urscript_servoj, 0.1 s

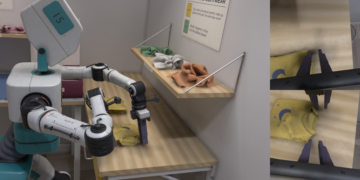R joints 95 51 -85 140 -102 89 -93, 374 -155 833, 36 6 -93, 5 -100 -5, 24. L joints 97 -13 -91 55 -91 81 -108, 524 -150 832, 19 -12 -97, 5 -99 13, 24. Torso joints 209. Base. Camera 143 -1171 1504, 27 89 -36, 96 -26 9
servoj([1.6646, 0.8925, -1.4887, 2.4487, -1.7814, 1.5567, -1.6274]) # right
rq_move(207) # right
servoj([1.6983, -0.2273, -1.5864, 0.9647, -1.5816, 1.4224, -1.8810]) # left
rq_move(207) # left
set_torso([0.209])
set_base([0.000, 0.000, 0.0000])

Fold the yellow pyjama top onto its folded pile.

servoj([1.6817, 0.8706, -1.4868, 2.4433, -1.7627, 1.5896, -1.6216]) # right
rq_move(199) # right
servoj([1.6987, -0.2139, -1.5748, 0.9816, -1.5798, 1.4083, -1.8741]) # left
rq_move(199) # left
